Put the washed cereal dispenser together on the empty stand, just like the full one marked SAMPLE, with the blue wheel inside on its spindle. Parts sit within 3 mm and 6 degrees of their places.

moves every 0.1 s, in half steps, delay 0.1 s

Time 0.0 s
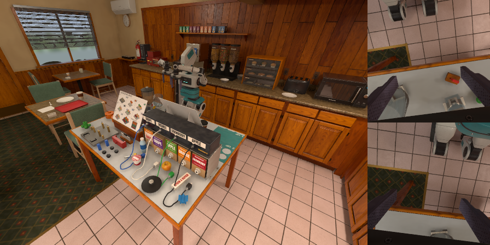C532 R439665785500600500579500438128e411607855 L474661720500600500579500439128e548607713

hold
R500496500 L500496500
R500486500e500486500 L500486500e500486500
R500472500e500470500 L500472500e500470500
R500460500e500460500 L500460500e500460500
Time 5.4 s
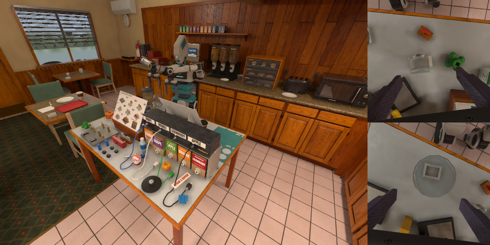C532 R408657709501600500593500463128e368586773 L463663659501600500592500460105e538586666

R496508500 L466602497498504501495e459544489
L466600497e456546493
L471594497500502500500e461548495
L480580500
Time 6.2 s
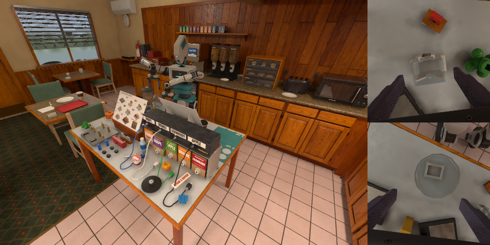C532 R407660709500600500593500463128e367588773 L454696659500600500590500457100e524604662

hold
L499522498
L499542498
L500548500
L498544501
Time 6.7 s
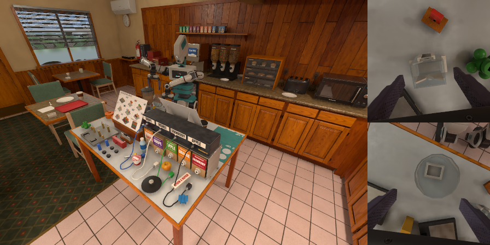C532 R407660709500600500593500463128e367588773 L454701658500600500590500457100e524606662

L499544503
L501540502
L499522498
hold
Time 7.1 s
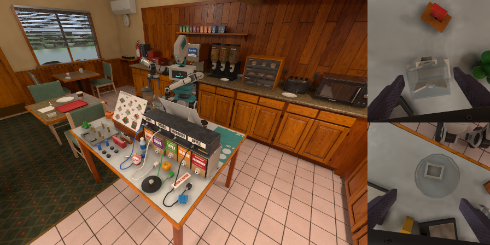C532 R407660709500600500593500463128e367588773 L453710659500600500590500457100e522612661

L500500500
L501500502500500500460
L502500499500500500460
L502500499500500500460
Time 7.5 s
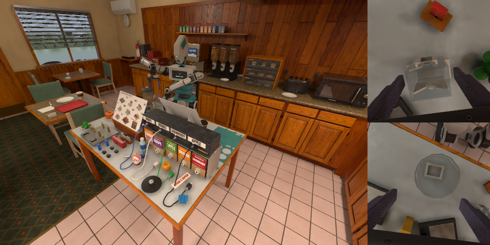C532 R407660709500600500593500463128e367588773 L453711659500600500590500457100e522612661

hold
hold
L500500500500500500460
L500500500500500500490
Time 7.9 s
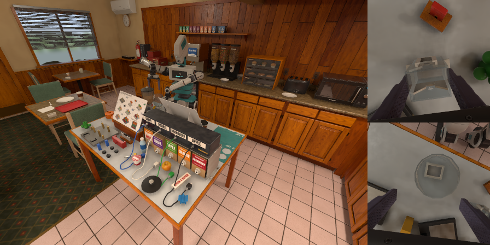C532 R407660709500600500593500463128e367588773 L454711659500600500590500457071e522612661

L500500500500500500490
L500500500500500500490
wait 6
R496498502500502500500
R488498503501504502500
R482496503499504503500
R475494506499506503500e499500518
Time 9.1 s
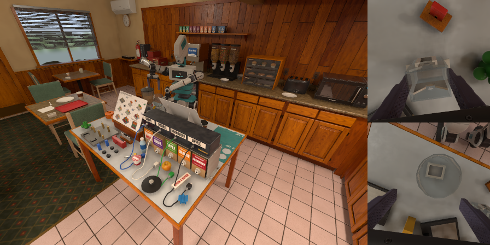C532 R405659710499600500592501461128e367588774 L454711659500600500590500457071e522612661

R467492510500508504500e500496526
R463492511498508505500e502496530
R459490515498510505500e500500535
R453490518498512505500e499504539
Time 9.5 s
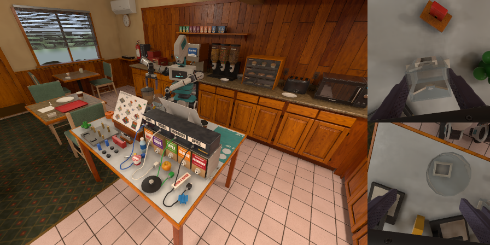C532 R398658712497600499590502456128e367588779 L454711659500600500590500457071e522612661

R452490520498514505500e500506541
R452490525497514503500e503508542
R453492527497514503500e502512545
R453496528498514501500e501518543
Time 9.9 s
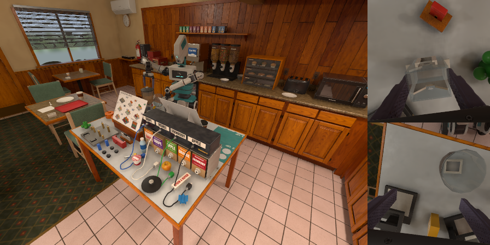C532 R387655717494600497585503447128e367589789 L454711659500600500590500457071e522612661

R456498530498514501500e500522541
R459502531497512499500e500526541
R465506530499510498500e499530539
R470510528498510496500e499534533
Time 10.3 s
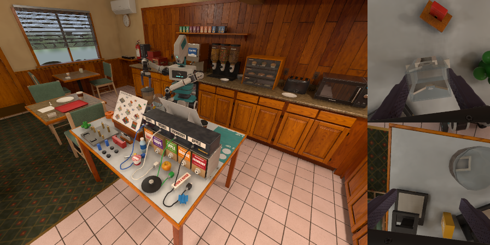C532 R378655723495600495579501439128e366595799 L454711659500600500590500457071e522612661

R475512524498508494500e499538529
R483514520499506494500e497540523
R489518515499502494500e495542515
R493520509499500494500e494542507
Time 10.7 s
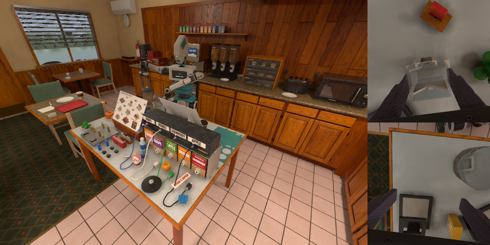C532 R373658728499600494576496435128e366605805 L454711659500600500590500457071e522612661

R500522504499498494500e493544499
R504522500499494494500e491544495
R507520497501492493500e490542487
R509516490500490496500e488538477
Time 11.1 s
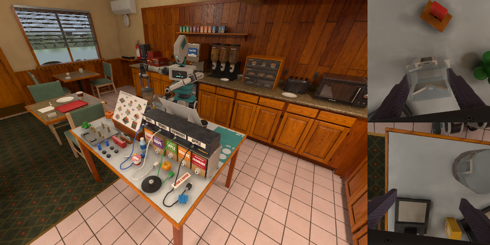C532 R374663728505600493577492437128e364614806 L454711659500600500590500457071e522612661

R512516486501488497500e489536474
R513512484501488497500e488532472
R513510484502488499500e491524469 Le499498503
R512508482503486501500e490518467
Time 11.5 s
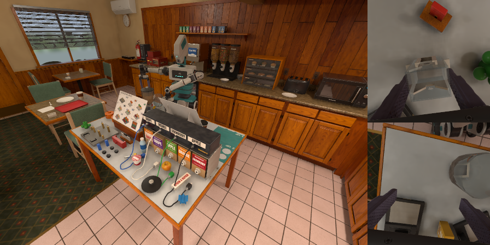C532 R376666725508600494582490444128e362622801 L454711659500600500590500457071e522612661

R511502480502486504500e490514465
R512502482502486504500e491506469
R508500483502488506500e493504468
R506498484502490506500e494500475
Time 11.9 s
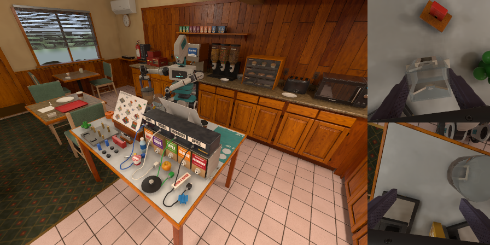C532 R379667721506600497588493453128e361625794 L454711659500600500590500457071e522612661

R505498487502490504500e496498476
R504496490502490504500e497498477
R504496490502492504500e497496482
R502496490502494504500e497496484
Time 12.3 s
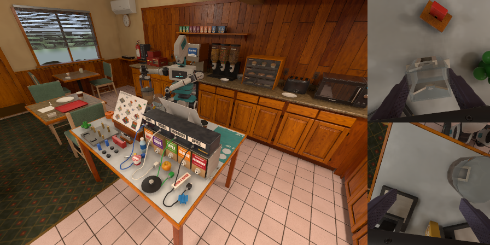C532 R380666719503600499591497460128e360625788 L454711659500600500590500457071e522612661

R501498493502496504500e498494486
R500498496502496504500e499498492
hold
hold
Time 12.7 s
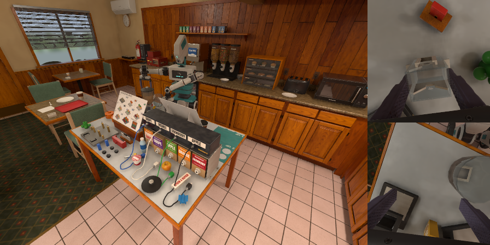C532 R380665717500600500593500463128e359624785 L454711659500600500590500457071e522612661

R504502498500502500495 L500494500
R527504491500506500500 L500472500
R551508483498510501488 L504444498
R574512475498514501500 L525426498500498500500
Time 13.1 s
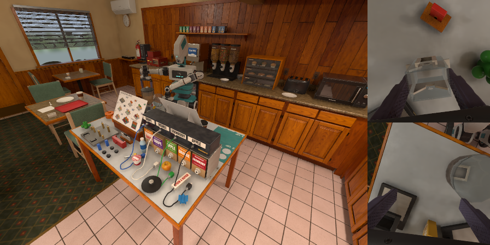C532 R384666716500600500592500460117e359624783 L454707659500600500590500457071e522611661

R589516469498518501492 L549420499
R596516466498520501500e506498421 L571426498e575444497
R596516466498522501492e509482420 L584436497502498499500e584452499
R597516467499522498500e516474415 L594448497e592460502
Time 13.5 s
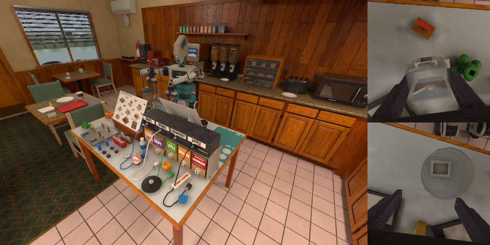C532 R403669709498600499585501448100e360626768 L465691658499600499591500458071e534600661

R599516467499520498492e523482410 L599454497501498497500
R598516465498520501500e531492404 L601458496501498497500
R596516466498522501492 L601462498
R596518466497522499500 L602462496502498499500
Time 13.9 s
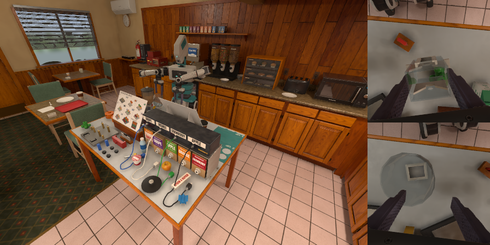C532 R424673702497600499576502435084e365622748 L487680657499600500591500459071e556592662

R596520466497522499492 L602462496501498497500
R594526466498522501500 L602462496501498497500
R593534467498520501492e564486425 L602462496501498497500e597506544
R589544469497520499500e564490436 L603462497501498497500e593510550
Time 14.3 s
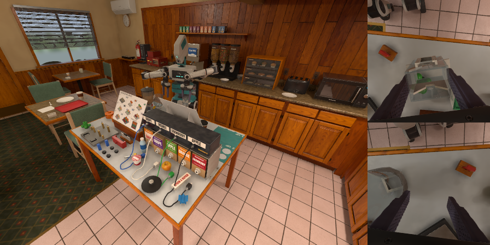C532 R445678695496600499564502423069e378623727 L509672657499600500592501461071e579592669

R585550470496522500492 L601460498501498497500e587520552
R583554471496520500500 L599462497e582528554
R581556470497520499493 L595464494501498497500
R579556471497520499500 L581470496
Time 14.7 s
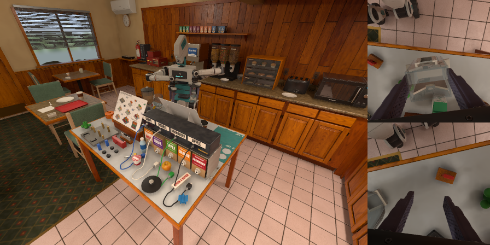C532 R464689688494600498551501414053e394624713 L530664656499600500592501462071e599596681

R572554474497518499500 L560478498501498497500
R549552483497512499500 L532488499
R523548492497506499500
R507530495
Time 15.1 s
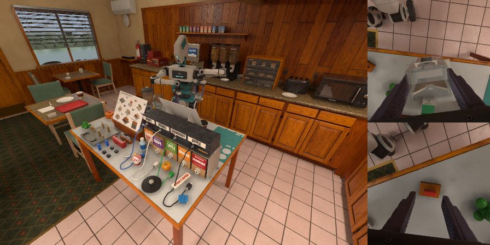C532 R477701684494600498541500409053e409631706 L541660656500600500593500463071e608602688

L500500500
R500500500500500500500 L502500499
hold
R498502501
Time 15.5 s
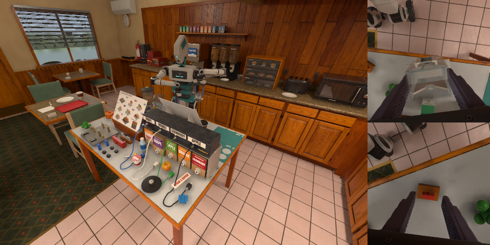C532 R478704683494600497540500408053e410633706 L541660656500600500593500463071e608602687

R497520499
R499540498
R500546500
R500540500
